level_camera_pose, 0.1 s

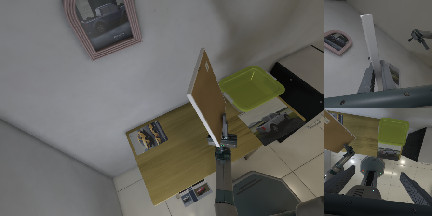R 480 176 457, 0 100 0, 90 0 43, 128. L 184 645 364, -13 -91 40, 92 -25 -28, 16. Camera 1787, -9 83 55, 99 11 0
R620544364500600500590500543128 L546661341487409540592475472016

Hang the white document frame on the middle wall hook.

L545657345485408536598481490000
